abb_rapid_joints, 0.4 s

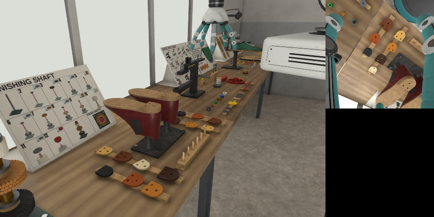R joints 6 15 119 0 46 -96, 507 -49 347, 0 0 -100, 0 100 0, 158, tips 0 -90 147, 85 -28 147, 53 73 147, -53 73 147, -85 -28 147. Torso joints 836. Camera -109 771 464, 70 -61 -37, -66 -75 -1
MoveAbsJ [6.4,15.4,118.7,-0.1,46.0,-96.3], vmax, fine, tool0;
g_MoveTo 158.1;
Set_thumb [0.0,-89.8,146.7];
Set_index [85.5,-27.9,146.7];
Set_middle [52.8,72.8,146.7];
Set_ring [-52.8,72.8,146.7];
Set_little [-85.5,-27.9,146.7];
Set_torso [835.6];

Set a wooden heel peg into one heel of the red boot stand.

MoveAbsJ [3.5,15.2,123.4,0.0,41.0,-83.4], vmax, fine, tool0;
g_MoveTo 146.6;
Set_thumb [0.0,-80.0,146.7];
Set_index [76.5,-24.6,146.8];
Set_middle [47.2,65.0,146.8];
Set_ring [-47.2,65.1,146.8];
Set_little [-76.5,-24.6,146.8];
